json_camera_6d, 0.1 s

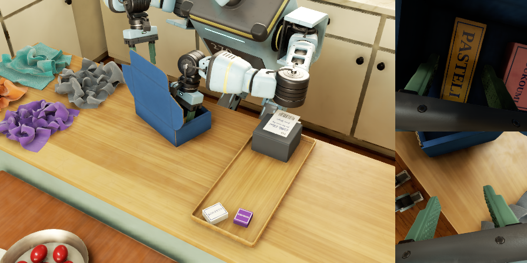R -187 -242 1621, 9 94 33, -79 27 -54, 60. L -54 -33 1515, -18 85 50, -65 -48 59, 60. Base. Camera 987, -1 -76 -65
{"right": {"position": [-0.187, -0.242, 1.621], "rotation": [0.600, 0.211, -0.771, -0.794, 0.271, -0.544], "gripper": 0.060}, "left": {"position": [-0.054, -0.033, 1.515], "rotation": [-0.740, 0.215, -0.637, -0.648, -0.482, 0.590], "gripper": 0.060}, "base": [0.000, 0.000, 0.000]}

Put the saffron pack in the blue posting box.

{"right": {"position": [-0.187, -0.243, 1.621], "rotation": [0.600, 0.211, -0.771, -0.794, 0.271, -0.544], "gripper": 0.060}, "left": {"position": [-0.051, -0.067, 1.484], "rotation": [-0.740, 0.214, -0.637, -0.648, -0.482, 0.590], "gripper": 0.060}, "base": [0.000, 0.000, 0.000]}
